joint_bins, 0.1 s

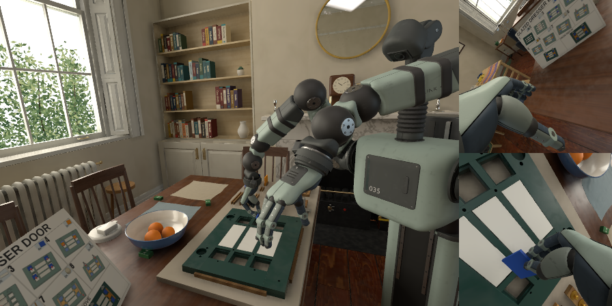R joints 141 -14 -38 124 -28 -25 38, 368 -311 114, -41 36 -83, 51 -67 -54, 0, tips 12 35 104, 20 45 106, 5 46 105, -8 36 47. L joints 157 0 30 95 29 -25 3, 553 71 304, 0 0 -100, -100 0 0, 81, tips 13 10 103, 18 -89 104, 3 -89 105, -11 -90 102. Torso joints 643. Base. Camera 802 386 539, -42 -88 -23, -90 44 -6

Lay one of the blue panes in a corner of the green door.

127 131 142 116 131 117 140 0 128 128 128 128 128 128 128 128 128 128 128 128 128 128 128 128 128 128 128 255 128 128 128 128 128 128 128 128 128 128 128 128 128 128 128 128
